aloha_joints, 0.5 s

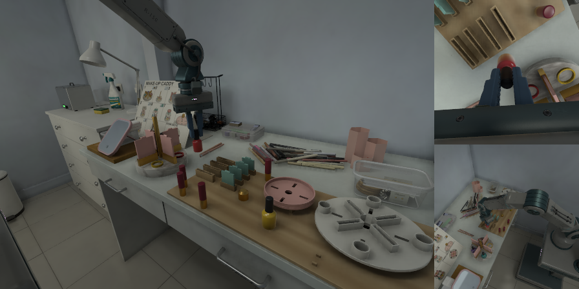R joints -28 46 -30 92 27 50 -71, 616 73 142, 0 -1 -100, -86 52 0, 15. Torso joints 512. Base. Camera 177 -368 349, 72 59 -37, 61 -79 -7
[-0.487, 0.797, -0.523, 1.603, 0.476, 0.874, -1.245, 0.14, 0.512, 0.000, 0.000, 0.000]

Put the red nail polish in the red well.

[-0.502, 0.864, -0.315, 1.458, 0.308, 0.861, -1.778, 0.00, 0.512, 0.000, 0.000, 0.000]
